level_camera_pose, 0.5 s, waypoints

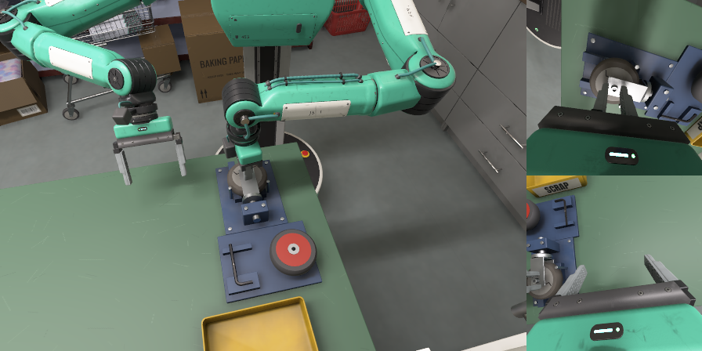R -236 561 419, 12 82 -56, -98 0 -21, 110. L -38 599 461, 0 100 1, 31 1 -95, 22. Base. Camera 673, 0 80 60, 100 -1 0
R441640355512582444402500479110 L491650365500600501531501405022 B500500500

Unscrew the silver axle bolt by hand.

L491650365500600501431501427022
